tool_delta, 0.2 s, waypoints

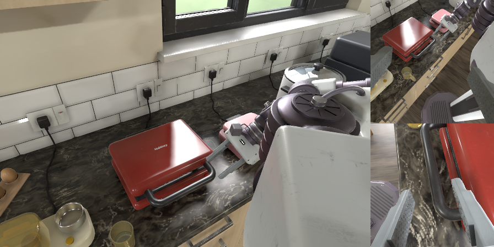R 99 520 444, -69 69 -22, -52 -26 82, 50. L -139 93 47, 35 54 77, 88 9 -47, 104. Camera 1574, 2 63 78, 100 -3 0

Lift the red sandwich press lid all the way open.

R500500501 L500500500500500500500
